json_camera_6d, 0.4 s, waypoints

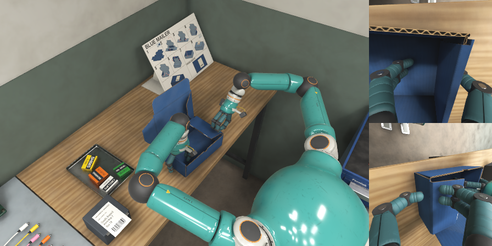R 146 33 1330, -38 87 31, -55 6 -84, 26, tips 0 -21 129, 12 22 131, -12 22 131. L -22 166 1280, -2 72 70, -68 50 -54, 79, tips 0 49 145, 12 -41 146, -12 -54 146. Base. Camera 1053, 0 -70 -72
{"right": {"position": [0.146, 0.033, 1.330], "rotation": [0.747, 0.488, -0.451, -0.546, 0.063, -0.836], "gripper": 0.026, "thumb": [0.000, -0.021, 0.129], "index": [0.012, 0.022, 0.131], "middle": [-0.012, 0.022, 0.131]}, "left": {"position": [-0.022, 0.166, 1.280], "rotation": [0.736, 0.484, -0.474, -0.677, 0.500, -0.540], "gripper": 0.079, "thumb": [0.000, 0.049, 0.145], "index": [0.012, -0.041, 0.146], "middle": [-0.012, -0.054, 0.146]}, "base": [0.000, 0.000, 0.000]}

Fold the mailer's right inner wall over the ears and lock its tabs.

{"right": {"position": [0.145, 0.042, 1.341], "rotation": [0.752, 0.478, -0.455, -0.631, 0.321, -0.706], "gripper": 0.026, "thumb": [0.000, -0.020, 0.130], "index": [0.012, 0.022, 0.132], "middle": [-0.012, 0.022, 0.131]}, "left": {"position": [-0.024, 0.178, 1.288], "rotation": [0.736, 0.477, -0.481, -0.676, 0.468, -0.570], "gripper": 0.082, "thumb": [0.000, 0.049, 0.145], "index": [0.012, -0.054, 0.147], "middle": [-0.012, -0.046, 0.147]}, "base": [0.000, 0.000, 0.000]}
